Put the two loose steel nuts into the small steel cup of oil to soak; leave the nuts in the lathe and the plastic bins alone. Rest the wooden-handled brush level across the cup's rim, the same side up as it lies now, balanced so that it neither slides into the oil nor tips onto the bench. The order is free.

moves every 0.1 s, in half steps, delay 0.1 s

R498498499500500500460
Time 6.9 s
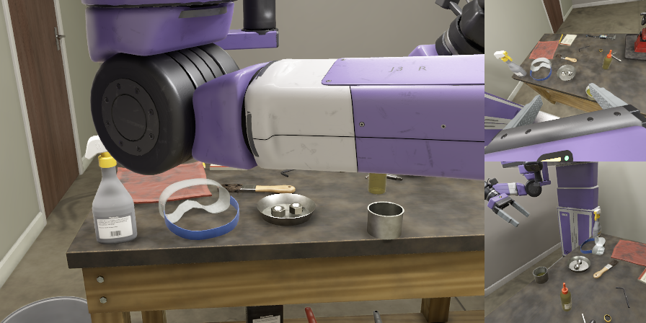C519 R556552455459570558585505553110e565520334

R494504505501496496460
R488512514500488490460
R480520522499482484460
R475530529498476479460
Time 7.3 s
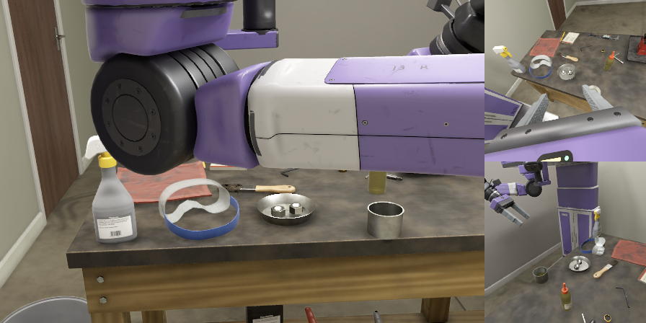C519 R554555458460573555580499560062e567520338

R473534532497472476500
R473534532497472476500
R471532531497474476500
R473532532497474476500
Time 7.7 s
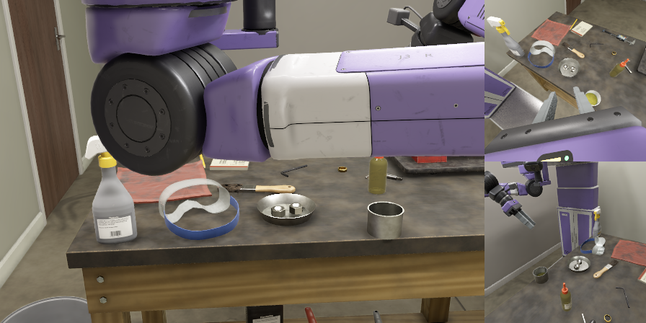C519 R548563465463581545564488575040e571518350

R471532534497472476500
R473534532497472476500e511476564
R473534532498472474500e508476565
R474532533498472474500
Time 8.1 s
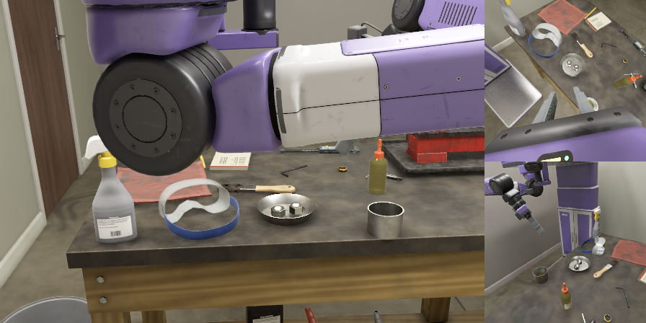C519 R542571473470589536543479588040e574514364

R474532533497472476500
R475532532497474476500
R474532533498474474500
R474532533498472474500
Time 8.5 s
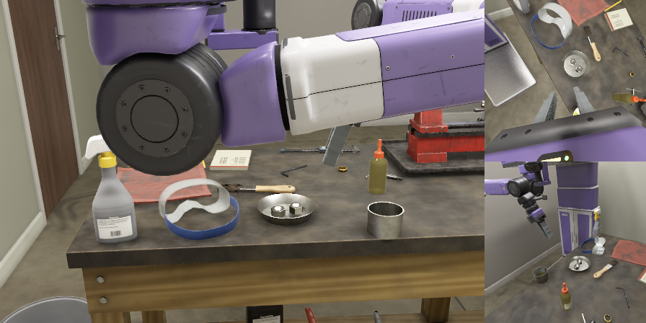C519 R536579480481594528519475595040e575512380

R474532533497472476500
R477530533497472476500
R477530533497472476500
R474530533499474477500e483490573
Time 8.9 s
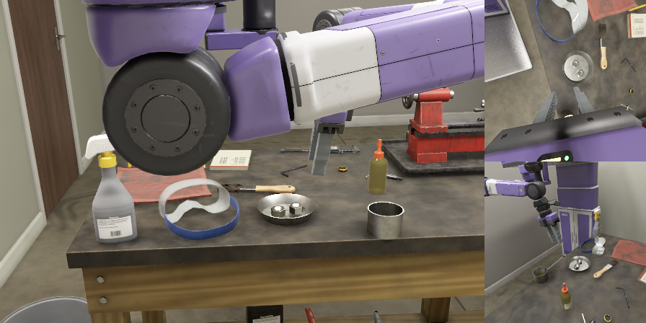C519 R531587488493597523493476597040e573510396

R474530533500474476500e481486569
R476530534498472474500
R476530534497472476500
R476530534497472476500
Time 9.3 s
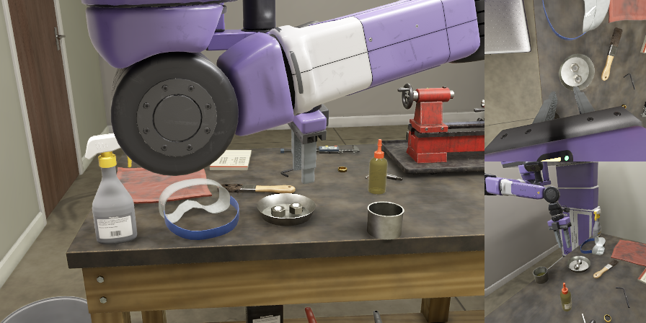C519 R526594496506598521469482593040e568509412

R476530534497472476500
R473530535499472477500
R474528533500472476500e464502565
R476528534498472474500e459500566
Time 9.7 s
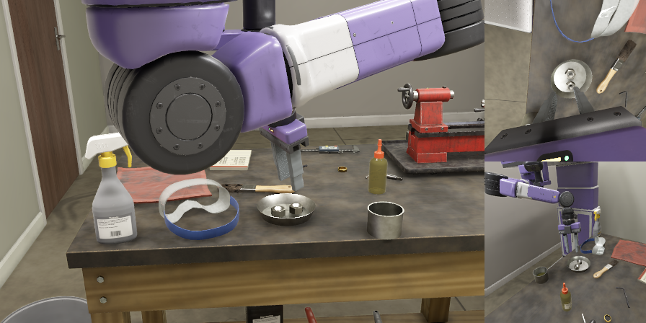C519 R520602504519596522446491584040e560510428

R478524531498476479500e464504555
R484516523499484484500e472506539
R489508512500490490500e485502521
R494504505501494496500e493502510
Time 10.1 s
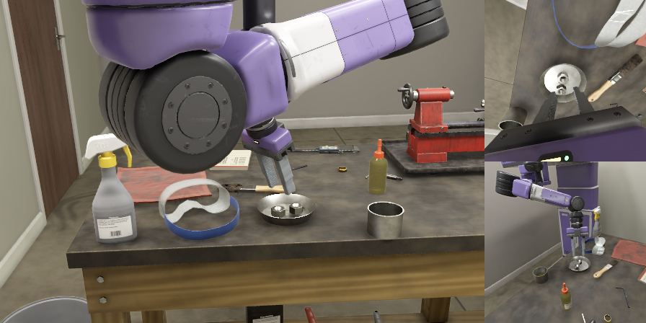C519 R517606510528593524435500576040e554511437

hold
hold
R500498497
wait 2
R499494494
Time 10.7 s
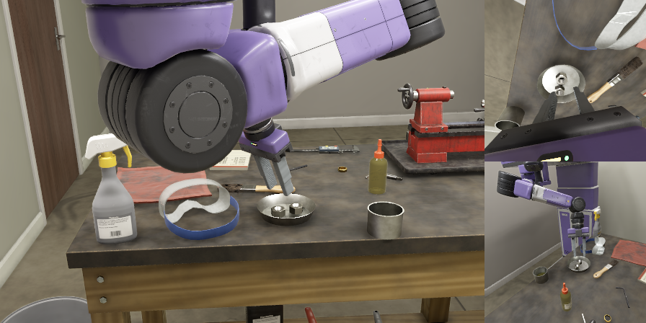C519 R517607510528593525434500575040e554511438

hold
hold
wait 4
R500512497
R500526497
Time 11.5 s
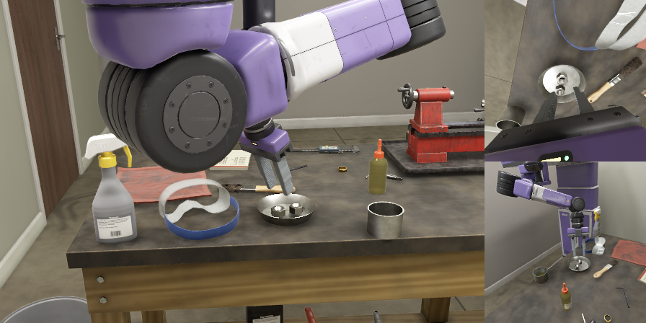C519 R517607510528593525434500575040e554512438

R500534497
R500536497501498498500e497522508
R500532497e498518506
R498522499500500500500e495512507
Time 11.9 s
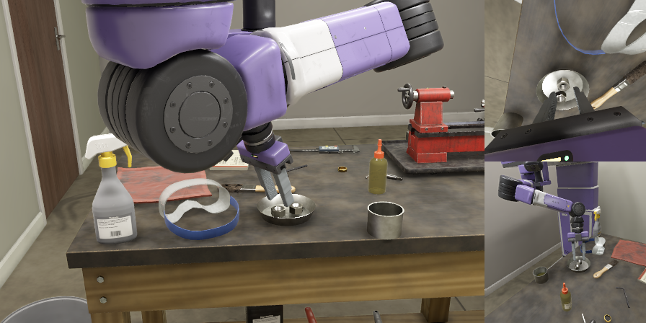C519 R517615510528593525433500575040e553517439

R500512497e498508503
R500504497
hold
hold
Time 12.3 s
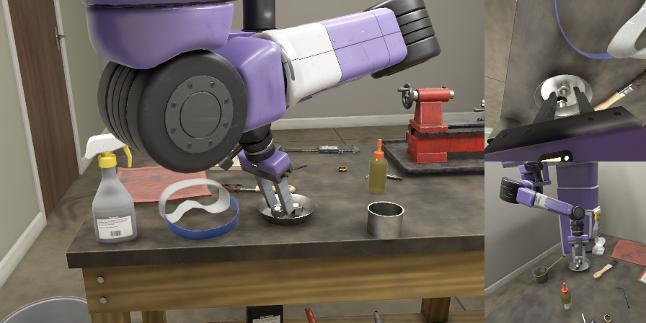C519 R517618510528593525434500575040e553518439

R498496499500500500479
hold
hold
hold
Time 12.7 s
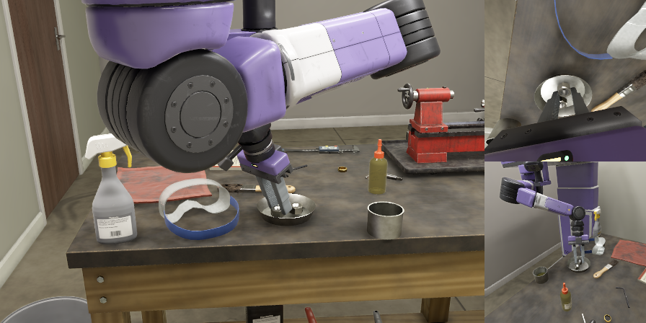C519 R517618510528593525434500575028e553518440

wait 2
R502484497499502502500
R505468493498504503500
R511446491495506507500
R521428488496508509500e519456467
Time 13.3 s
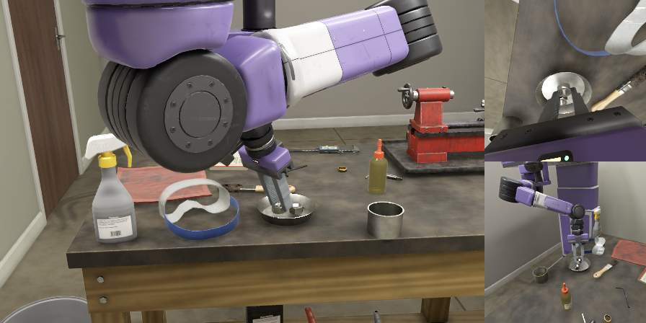C519 R517614509527594523435500576028e555515437

R539434479495510511500e524454456
R557452471492512511500
R572474467490514515500
R581492464490514515500
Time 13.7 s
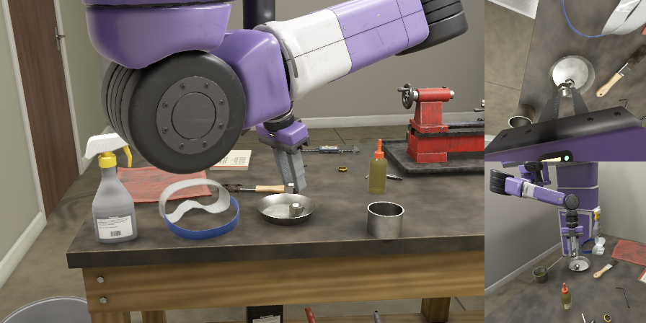C519 R528601504520597516442499581028e561508425

R585500462491512513500e532506440
R588500462492512514500e529506442
R591498461491512513500e525512447
R589498460492512511500e521514453
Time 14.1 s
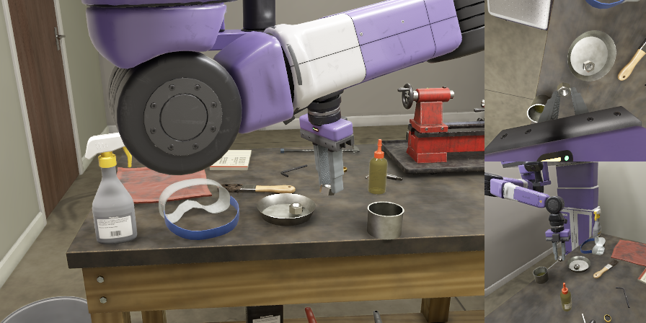C519 R547602496510599507450498587028e568511412

R582500463492512511500e516512460
R576500465493510510500
R553498476495508507500
R529498486498504503500
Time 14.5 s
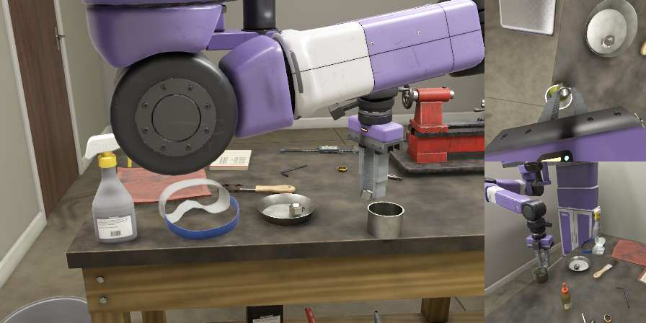C519 R565602489502600501458499591028e571514405

R513496492497502500500
R508496496
hold
hold
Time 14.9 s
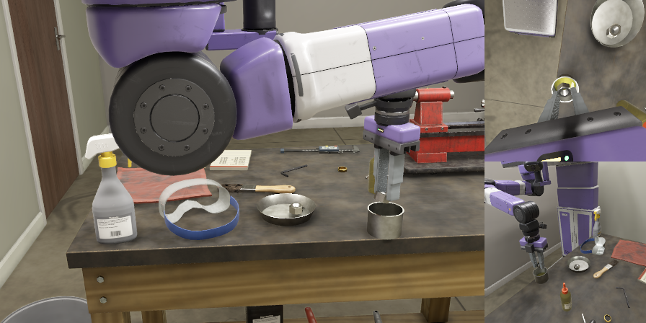C519 R568602487500600500459500591028e571514404

hold
R498496499
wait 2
R497496500
hold
R498496499
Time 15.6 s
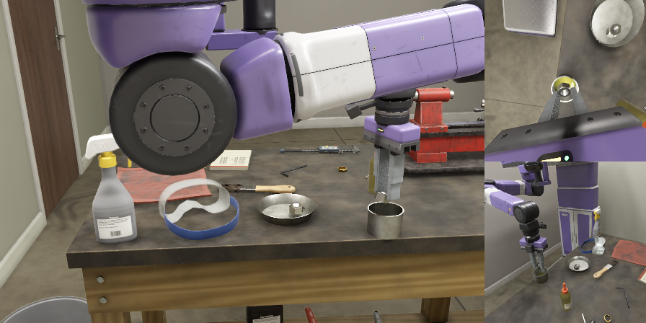C519 R568602488501600500459500591028e571514405

hold
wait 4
R500506497
R500516497
R498526499
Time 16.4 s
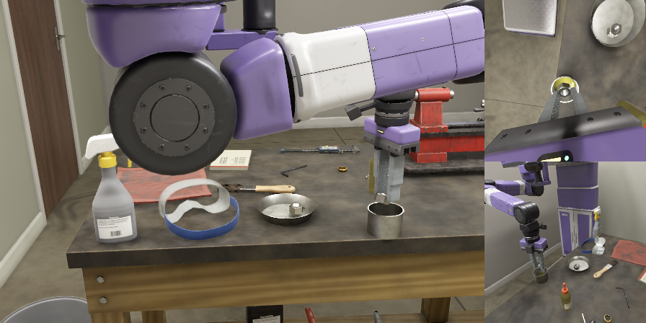C519 R568604488501600500459500591028e571516405

R497532498e500516503
R497534498e500518503
R497530498502500501500e502520501
R497528498e500516503
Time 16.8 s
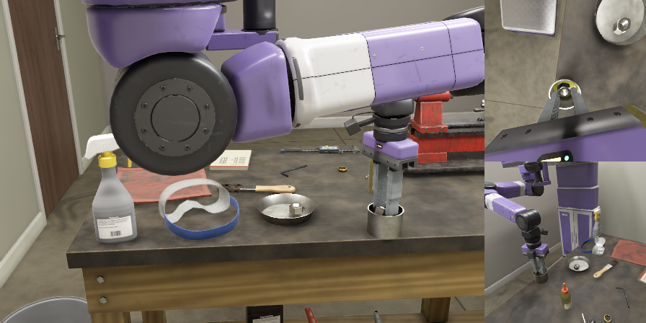C519 R568612488500600500459500591028e572520405

R498524496
R497516498
R498508499
R498504499
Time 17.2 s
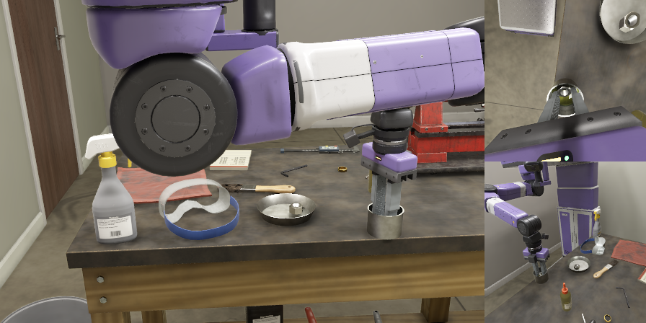C519 R567617487500600500459500591028e572522406

R500502497500500500510
R500500497500500500503
hold
hold
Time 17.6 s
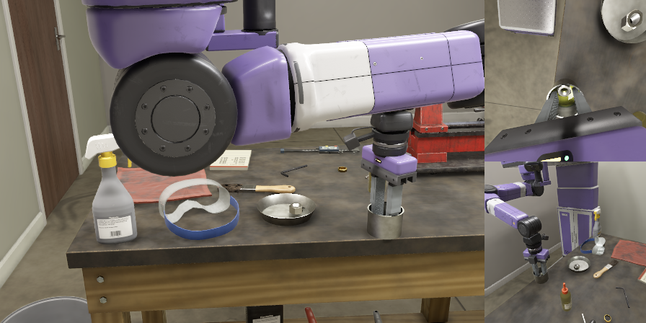C519 R568617487500600500459500591031e572523406

hold
hold
hold
R498480499
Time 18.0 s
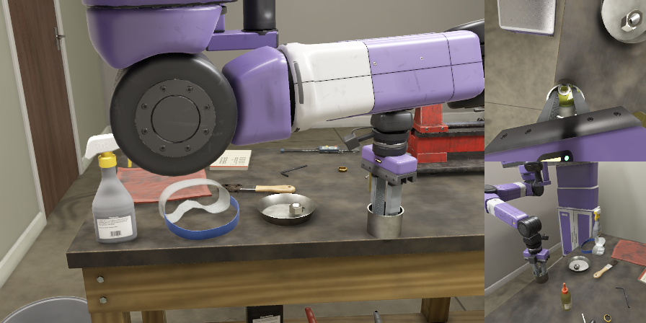C519 R568617487500600500459500591031e572523406

R498462499
R498446499501500498500
R497436500e498458496
R485448504501502496500
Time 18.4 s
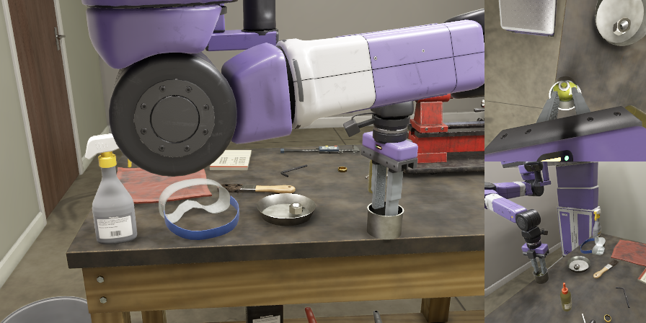C519 R567607487501600501459500591031e572516404

R471468514502502494510
R450488526504504488500
R434500535505506482500
R420506541507508480500e475482560
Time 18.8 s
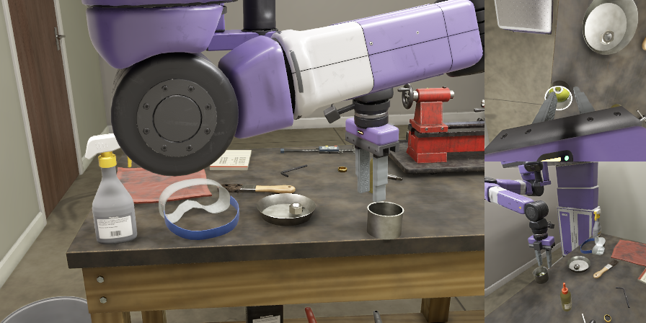C519 R557604493510599503462501593041e569512411

R410508545509508480500e466482574
R406510547509506480500
R406508547507506480500
R410506545507508480500e441500591
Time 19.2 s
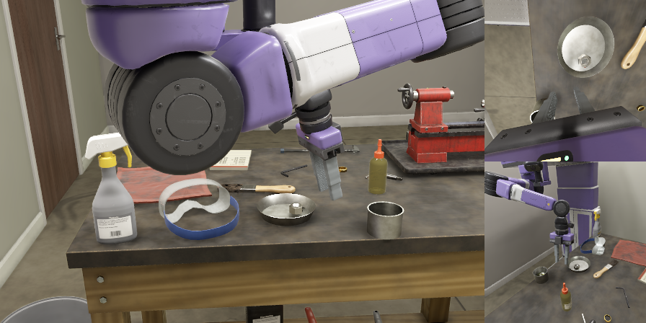C519 R537606503526596508467501595041e560510429

R418506540508506481500
R442504527506504487500
R464502516503504492500
R481500506
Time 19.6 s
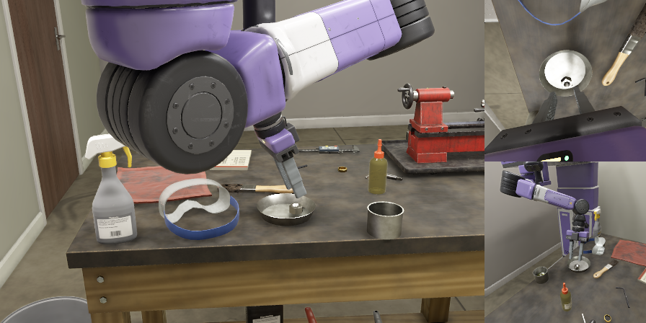C519 R524608510536593511471500596041e549512442

R492498501501500498500
hold
hold
hold
R500496497
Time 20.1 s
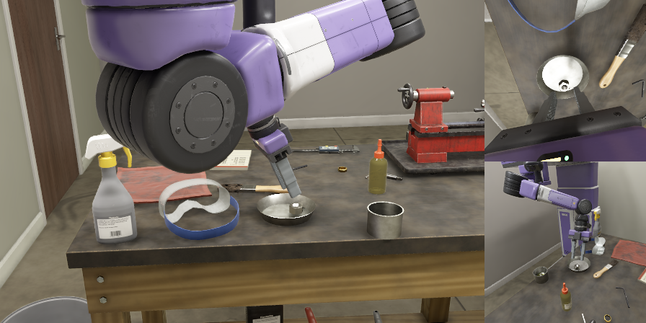C519 R523608511537592511471500596041e549512443

hold
hold
R501498496
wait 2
R498496499
R498498499
R498510499
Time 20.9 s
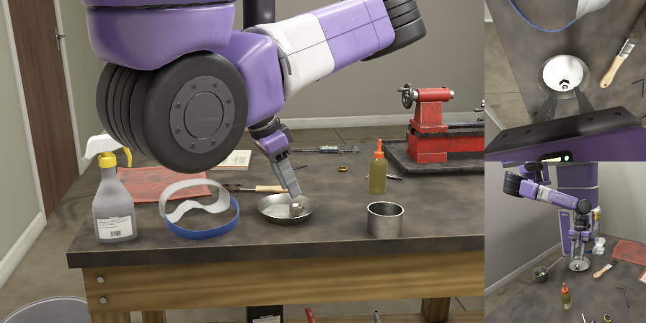C519 R523608511537592511471500596041e549512443

R500524497e499514504
R500532497e498520506
R498536499e498524506
R498532499e495518507
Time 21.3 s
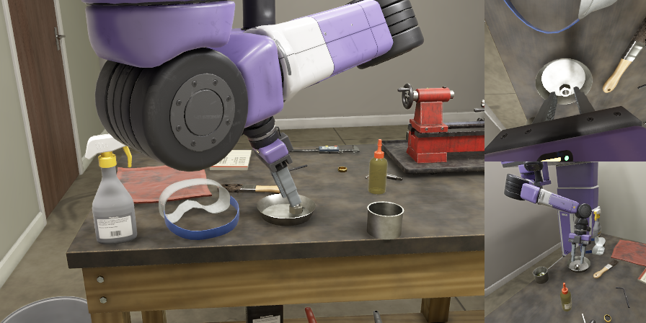C519 R523616511537592511471500596041e548517445

R500520497
R500510497
R500504497
hold
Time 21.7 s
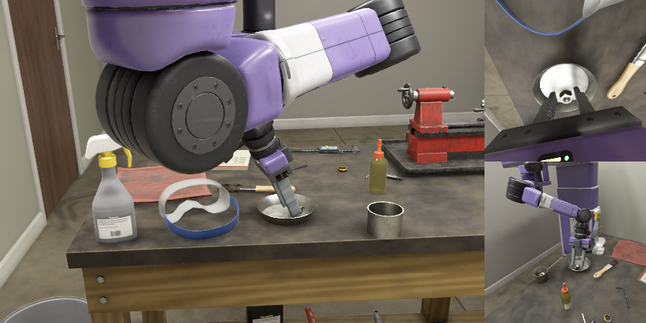C519 R523619511537592511471500596041e548518445

hold
R498496499500500500479
hold
hold
hold
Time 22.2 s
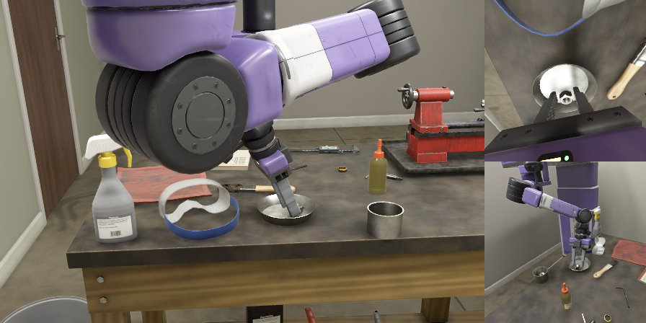C519 R523619511537592511471500596028e548519445

hold
hold
R501482496500500503500
R503462495499498504500
R511436491497496508500
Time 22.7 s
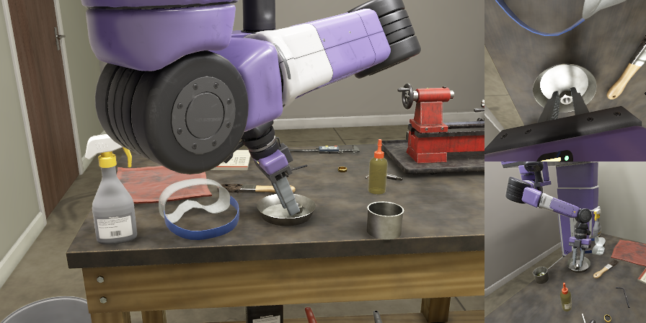C519 R523617510535593511471500596028e549517443

R522418486495496511500e526446460
R544426475494496515500
R565450463493494520500
R583476455492492521500
